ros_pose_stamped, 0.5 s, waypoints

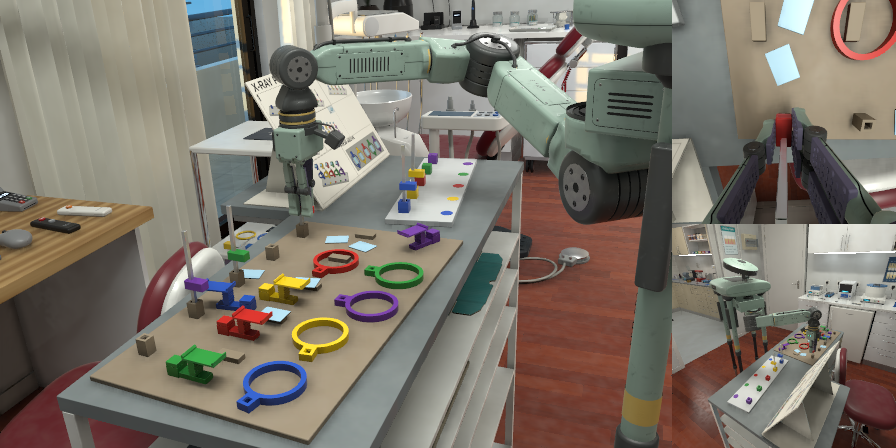R 711 160 72, 1 0 -100, -31 95 0, 15. Base. Camera -137 894 468, 67 -64 -37, -71 -70 -7
pose: {position: {x: 0.7107, y: 0.1605, z: 0.0716}, orientation: {x: -0.154, y: 0.988, z: 0.001, w: 0.006}}
gripper: {position: 0.0152}
base: {forward: 0.0000, left: 0.0000, turn_left: 0.000}

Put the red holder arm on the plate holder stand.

pose: {position: {x: 0.7120, y: 0.1524, z: 0.1071}, orientation: {x: -0.154, y: 0.988, z: 0.001, w: 0.007}}
gripper: {position: 0.0091}
base: {forward: -0.0002, left: -0.0002, turn_left: 0.000}
